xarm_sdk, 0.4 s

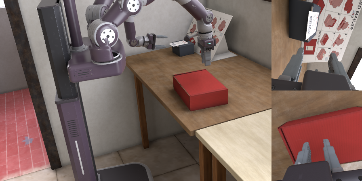R 545 -48 166, 2 -1 -100, 0 -100 1, 30. L 469 509 124, 96 17 -22, 22 3 98, 54. Base. Camera 24 -1465 754, 10 90 -43, 98 -16 -11
right.set_servo_cartesian([545.2, -48.5, 166.1, 179.6, -0.9, 0.0])
right.set_gripper_position(267)
left.set_servo_cartesian([469.1, 509.4, 123.6, 102.8, -0.6, 99.6])
left.set_gripper_position(491)
base.move(0.0, 0.0, 0.0)

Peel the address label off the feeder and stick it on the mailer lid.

right.set_servo_cartesian([545.4, -48.1, 166.0, 179.6, -0.9, 0.0])
left.set_servo_cartesian([498.7, 553.7, 82.5, 93.1, -0.5, 99.4])
left.set_gripper_position(220)
base.move(-0.1, 0.1, 0.0)
